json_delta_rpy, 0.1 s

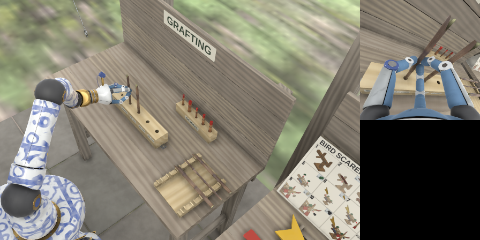R 621 352 923, 96 -12 -24, -13 -99 -3, 7, tips 0 -15 147, 8 6 146, -9 5 145. Base. Camera 149 -638 2067, 39 49 -78, 82 -58 4

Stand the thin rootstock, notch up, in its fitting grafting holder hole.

{"arm": {"position": {"x": 0.1, "y": 0.3, "z": -1.7}, "grip": 0.00}}
